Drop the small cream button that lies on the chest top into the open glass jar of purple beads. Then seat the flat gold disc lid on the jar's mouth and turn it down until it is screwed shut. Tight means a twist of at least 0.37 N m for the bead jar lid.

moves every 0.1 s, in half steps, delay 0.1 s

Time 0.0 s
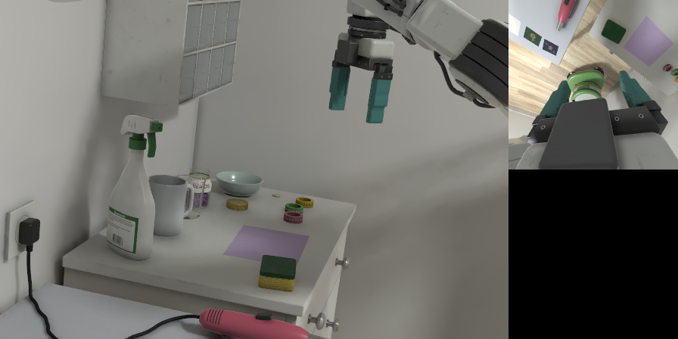C514 R550560604500600500448500586094e584524532

hold
R500504500
R500516500e500518500
R500534500e500536500
R500548500e500546500
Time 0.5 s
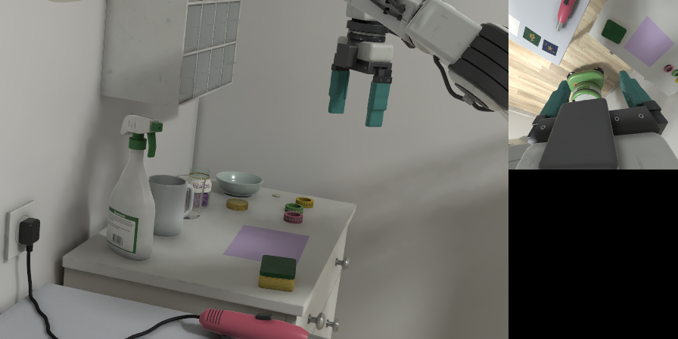C514 R550564604500600500448500586094e584528532

R500554500e498550498
R502548500e500546498
R500542502e500542500
R500540502e500542500
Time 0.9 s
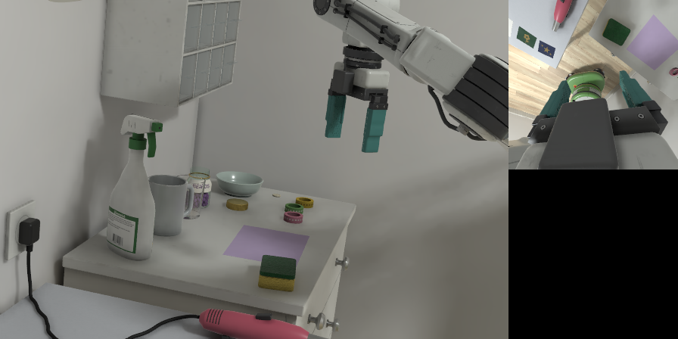C514 R550574604500600500448500586094e584538532

R500540500e500542500
R500536500e500540500
R500526500e502532504
hold
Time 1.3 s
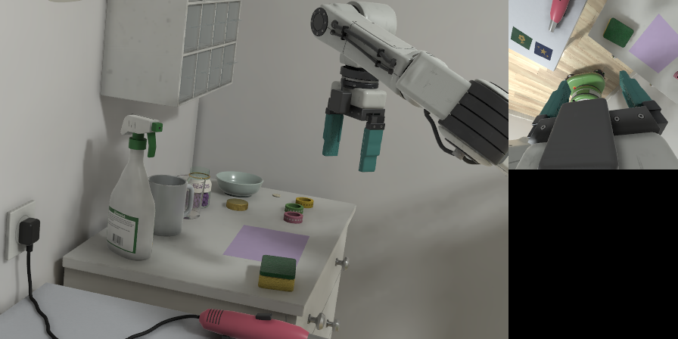C514 R550582604500600500448500586094e584546532

hold
hold
hold
hold
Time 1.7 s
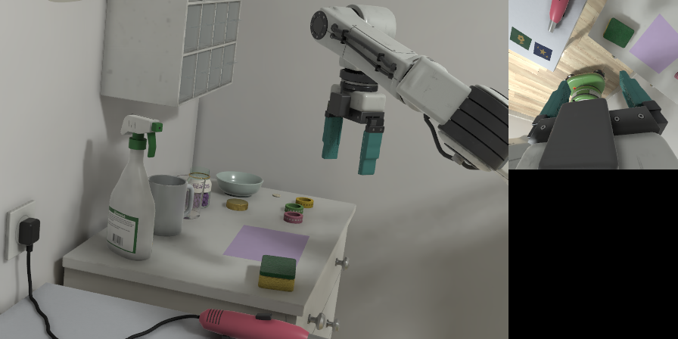C514 R550582604500600500448500586094e584547532

R500502504500502500460
R498508524498514504460
R494516551495528508460
R489522575493542515500
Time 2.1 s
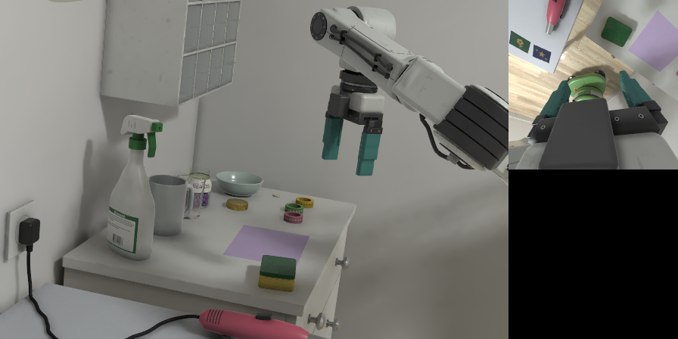C514 R550584609497600498457500590089e580547536

R486528592496552518460
R487530600496558520460
R487530602498558520465e448504567
R487530602500558520500e453508564
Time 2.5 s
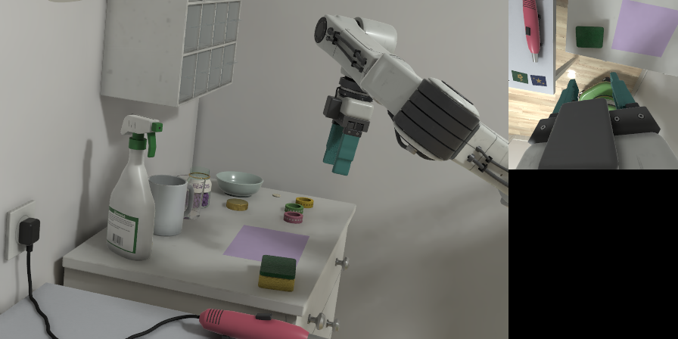C514 R547590629483598499496500600053e568548549

R485530602502558522500e455516560
R485530602504558522500e457526558
R487530600508558519500e462530551
R487530600510558517500e466536547
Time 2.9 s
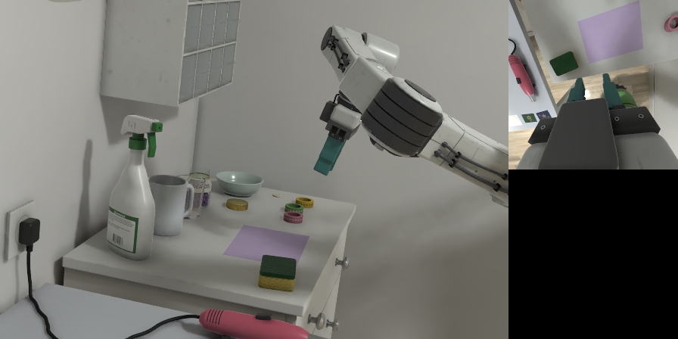C514 R544596650471595512537500593036e559552562

R485530600510556517500e468540545
R485530602512552517500e468546547
R485530602513548513500e470550549
R485530604511542511500e473546555
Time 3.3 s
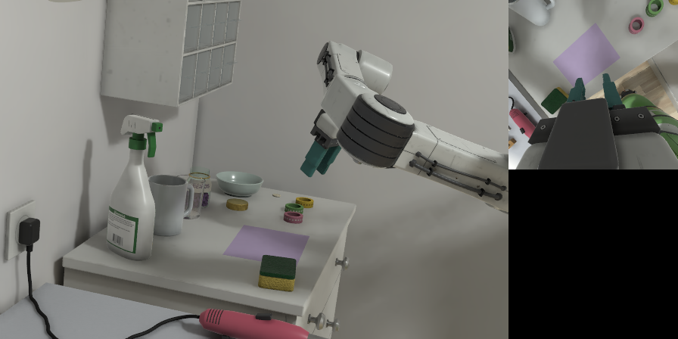C514 R541603672468590530570500572036e553561572

R485530604511536509500e475544560
R487528604511530507500e479538562
R485530602508526505500
R485530604506520503500
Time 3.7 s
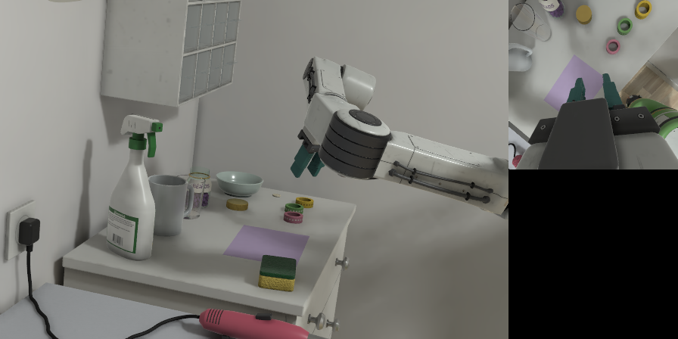C514 R538609694472586543584501554036e548569587

R485530606506514501500
R485530606504508502500e496524593
R485530606502504502500e503518598
R485530606e509518602
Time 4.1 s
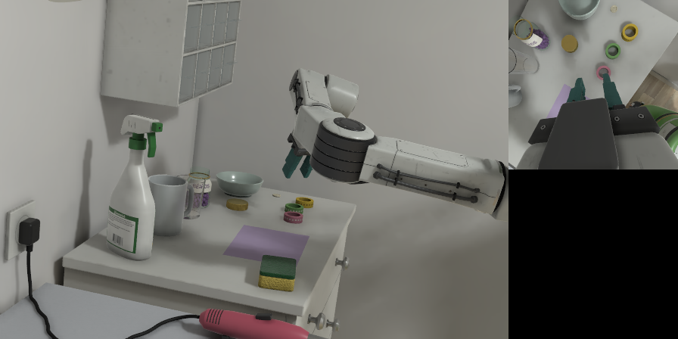C514 R536615716475585547589500546036e547575606

R485532606502500500500e515522601
R485528606e523518598
R485528606502500500500e529518604
R485528606e537518607
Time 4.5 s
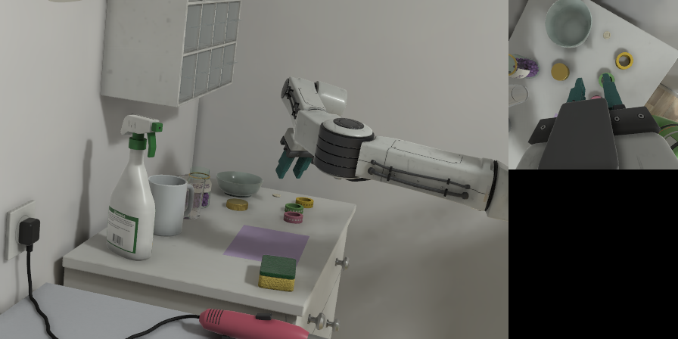C514 R533622738476584548589500545036e552579628

R485528606
R485530606502500502500
R485528600
R487522581
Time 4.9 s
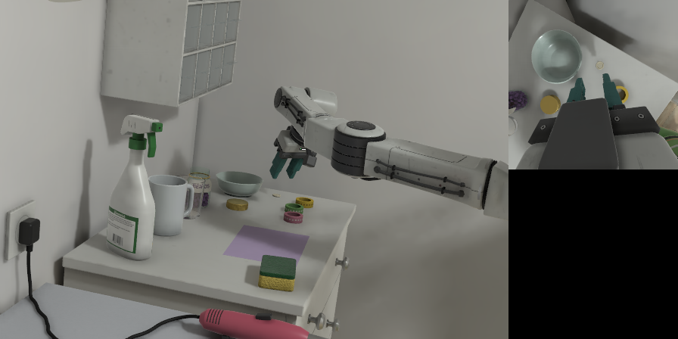C514 R531628761476584548590501544036e564583652

R489516557502498500500
R492506529
R495502508
hold
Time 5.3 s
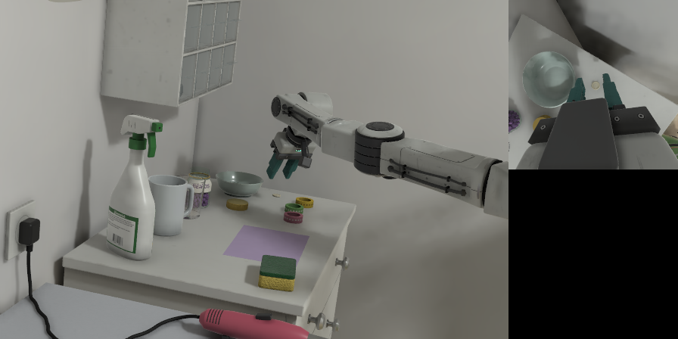C514 R530631768475584549589500545036e573584662

hold
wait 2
R498516502
R498532502
R500544504
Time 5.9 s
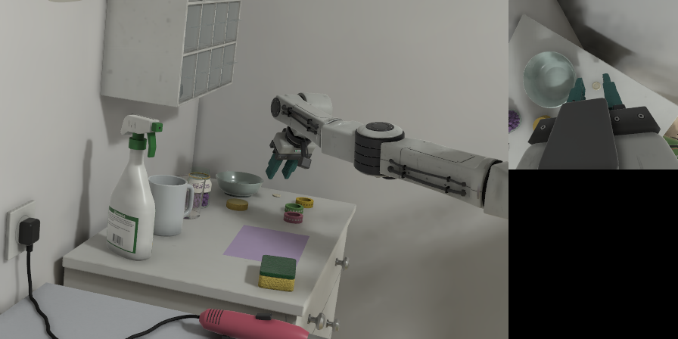C514 R530633769475584549589500545036e573586663

R498544504
R500538502
R500528500500500500464
R500516500
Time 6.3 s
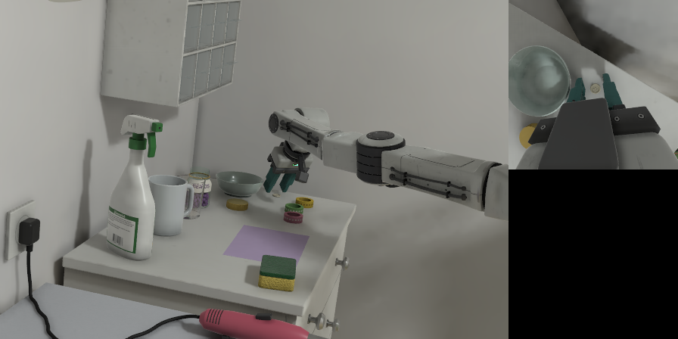C514 R530641769475584549589500545036e575590664

R500510502
R500510500
hold
hold
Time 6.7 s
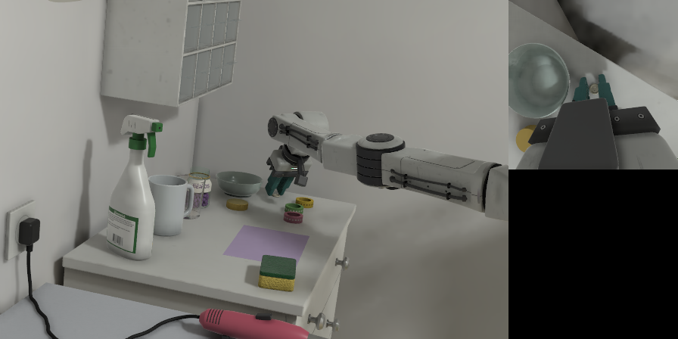C514 R529642769475584549589500545020e575591664

hold
hold
R501486492
R500458480500498500500
R491428467502494500500
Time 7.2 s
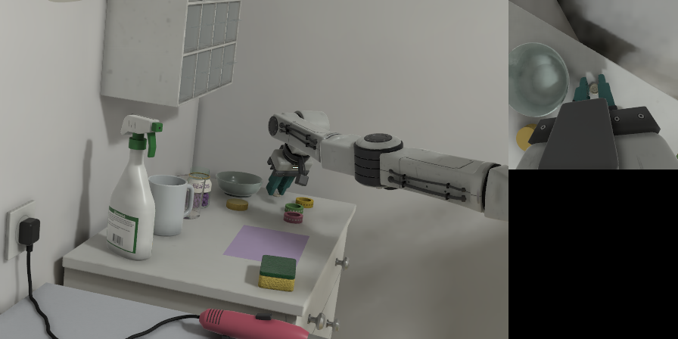C514 R529638767475583549589500545020e571589660

R482422459502490500500
R459432447504480502500
R437446441506468503500e463454449
R422456437506460505500
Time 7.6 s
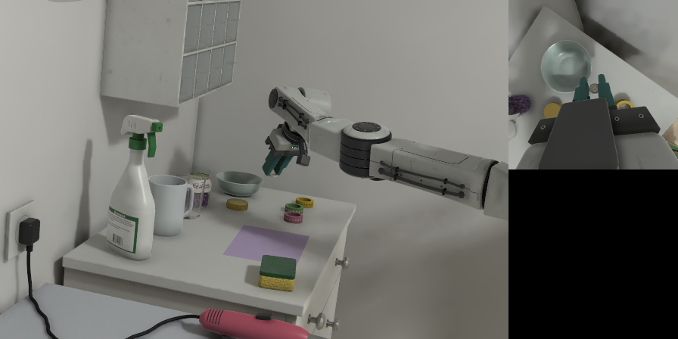C514 R521624757467581547582500558020e563581650

R420460435507458507500
R418464435507458507500
R418466435507458507500
R418474437505458508500e495472484
